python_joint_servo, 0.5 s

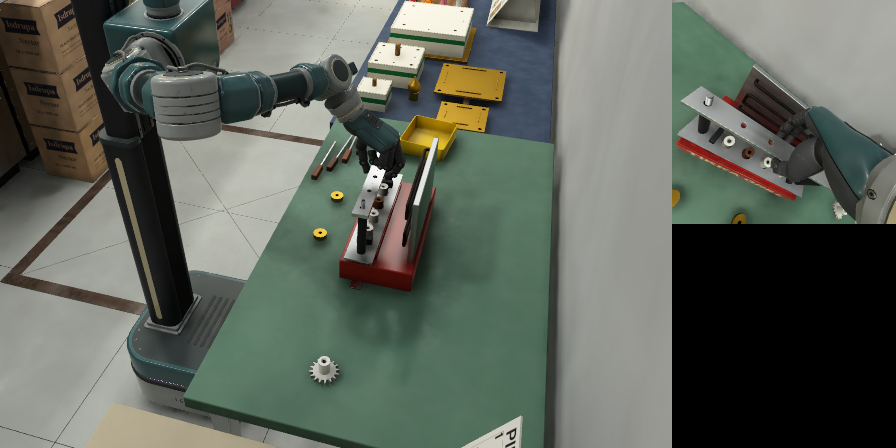R joints 116 44 -116 117 -115 66 -99, 541 -99 179, 0 -1 -100, 100 -1 0, 29, tips 15 24 125, 24 68 126, 6 69 126, -10 40 66, -21 39 59. Torso joints 643. Base. Camera 733 -1131 918, -20 74 -65, 96 27 1
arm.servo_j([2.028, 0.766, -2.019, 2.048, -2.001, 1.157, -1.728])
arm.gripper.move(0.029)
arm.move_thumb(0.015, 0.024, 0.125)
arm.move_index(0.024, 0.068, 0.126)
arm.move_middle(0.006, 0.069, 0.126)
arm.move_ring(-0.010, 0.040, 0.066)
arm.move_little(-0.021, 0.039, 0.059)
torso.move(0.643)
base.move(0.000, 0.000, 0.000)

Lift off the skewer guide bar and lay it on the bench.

arm.servo_j([2.037, 0.770, -2.012, 2.047, -1.984, 1.159, -1.741])
arm.gripper.move(0.011)
arm.move_thumb(0.018, 0.057, 0.111)
arm.move_index(0.022, 0.050, 0.119)
arm.move_middle(0.005, 0.051, 0.118)
arm.move_ring(-0.010, 0.040, 0.061)
arm.move_little(-0.020, 0.040, 0.056)
